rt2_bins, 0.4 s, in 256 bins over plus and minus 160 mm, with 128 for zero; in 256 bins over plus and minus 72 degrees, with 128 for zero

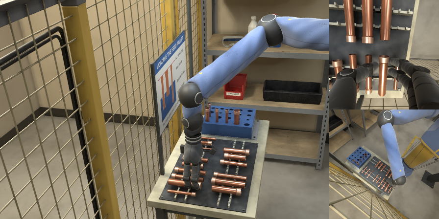R 754 9 49, -1 4 -100, -27 96 4, 27, tips 0 -26 176, 15 25 178, -15 22 178. Base. Camera 140 1022 976, 52 -72 -46, -83 -55 -7

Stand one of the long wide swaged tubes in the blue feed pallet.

0 128 128 118 128 128 128 209 128 128 128 128 128 128 128 128 128 128 128 128
